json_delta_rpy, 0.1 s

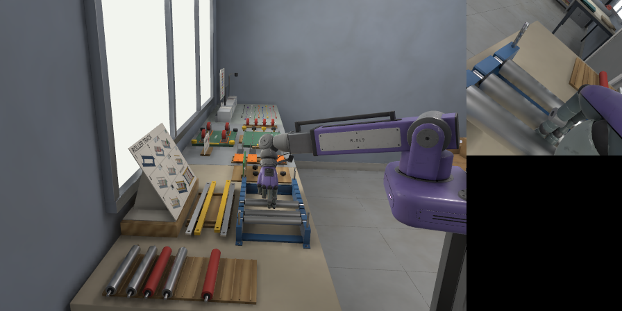R 529 -49 78, -1 0 -100, -20 98 0, 24, tips 15 26 122, 23 64 123, 6 65 122, -8 29 64, -17 31 57. Base. Camera 326 1148 633, 27 -92 -29, -96 -29 1

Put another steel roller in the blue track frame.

{"arm": {"position": {"x": 0.4, "y": 0.5, "z": -5.1}, "rotation": {"roll": 0.1, "pitch": 0.1, "yaw": -0.1}, "grip": 0.11, "thumb": {"thumb_x": -1.5, "thumb_y": -10.1, "thumb_z": 3.0}, "index": {"index_x": 0.5, "index_y": 5.5, "index_z": 1.0}, "middle": {"middle_x": 0.0, "middle_y": 4.0, "middle_z": 1.1}}}
